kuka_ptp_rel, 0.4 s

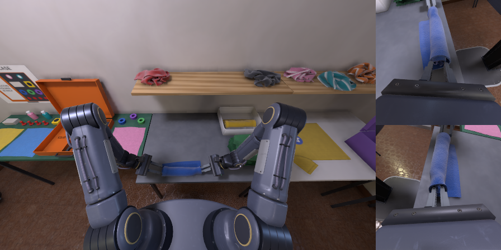R joints 7 54 -13 119 70 42 172, 355 -86 35, -1 77 -64, 97 17 19, 8. L joints 10 51 -26 116 61 55 172, 354 171 43, 1 -77 -64, -97 16 -20, 27. Torso joints 521. Base. Head 0 48. Camera 52 0 773, 67 0 -74, 0 -100 0

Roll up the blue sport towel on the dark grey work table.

R: PTP_REL {A1 -0.03, A2 -0.05, A3 -0.01, A4 0.02, A5 -0.03, A6 0.01, A7 0.06}
R: GRIP(5.0)
L: PTP_REL {A1 -3.21, A2 -1.11, A3 -6.11, A4 -0.27, A5 -0.29, A6 5.13, A7 0.07}
L: GRIP(32.9)
